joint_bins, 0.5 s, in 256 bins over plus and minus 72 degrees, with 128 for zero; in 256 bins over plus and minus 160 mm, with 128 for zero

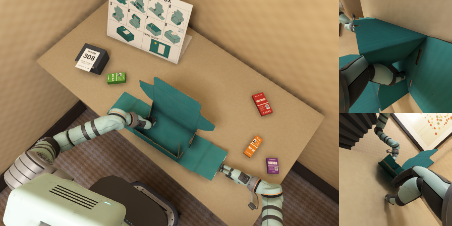R joints 40 53 -62 61 -48 79 40, 441 -230 24, 0 55 -83, 1 83 55, 28, tips 13 20 104, 18 60 105, 3 60 105. L joints 10 33 -25 108 52 -56 -60, 460 176 26, 70 15 -70, -5 99 17, 0, tips 23 -34 104, 15 -42 104, 4 -38 101. Torso joints 285. Base. Camera 175 -142 1144, 30 22 -93, 57 -82 -1

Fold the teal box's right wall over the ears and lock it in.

127 131 130 138 131 123 134 94 128 128 128 128 128 128 128 128 128 128 128 128 128 128 128 128 0 128 128 128 128 128 128 128 128 128 128 128 128 128
